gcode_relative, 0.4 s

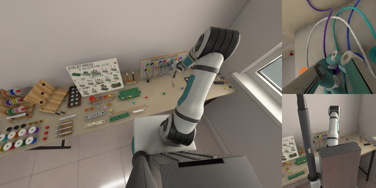R 685 -212 132, 68 -6 -73, 71 29 64, 36, tips 0 28 100, 6 -3 143, 17 19 145, -16 19 146, -8 -3 144. Base. Camera 3 178 837, 48 -4 -87, -8 -100 0

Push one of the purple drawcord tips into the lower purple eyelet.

G91 G1 X-4.1 Y-0.1 Z0.2 A0.4 B1.6 C-0.3 S59.7
M100 (middle) -0.1 2.3 0.0
M100 (ring) 0.3 2.2 -0.6
